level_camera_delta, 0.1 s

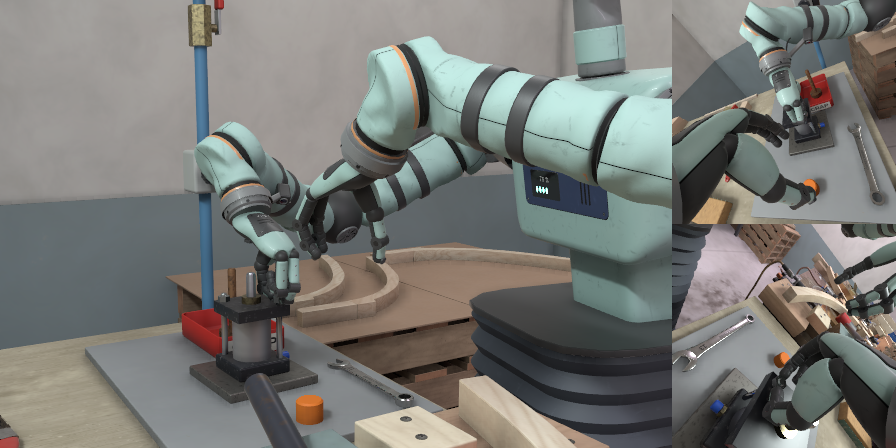R -71 235 887, 1 100 0, 55 -1 -84, 6, tips 14 23 91, 15 48 92, 6 36 63. L 12 146 775, 13 97 22, 86 0 -51, 60, tips 12 -3 104, 20 -76 105, 5 -75 105. Base. Camera 346, 0 15 99, 100 0 0

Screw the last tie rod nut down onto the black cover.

R499500500500515501499t500501499i500499499m500500500 L500500500t500500500i500500500m500500500 B500500500
